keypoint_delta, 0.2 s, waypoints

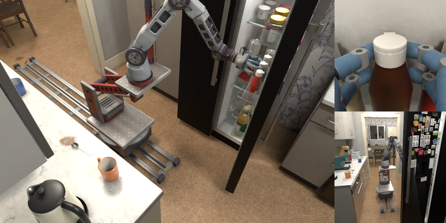R 519 761 1077, 86 10 -50, -50 -1 -87, 26, tips 18 -21 145, 18 21 146, -18 31 146, -18 -31 146. Base. Camera 1897, 0 71 70, 100 0 0

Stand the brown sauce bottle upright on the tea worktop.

R500473501493498487507498513t500523490i500466483m500465487r500534488
